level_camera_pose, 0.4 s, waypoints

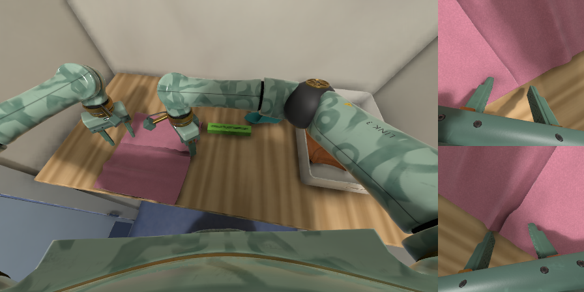R -105 458 267, -1 99 -13, -57 10 81, 58. L -341 458 300, -4 99 -14, -81 -11 -57, 58. Base. Camera 485, 0 87 50, 100 0 0
R474614317499599487443510581058 L415614325496599486419489443058 B500500500

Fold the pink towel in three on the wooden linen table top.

R481614308499599487443510581058 L406614319
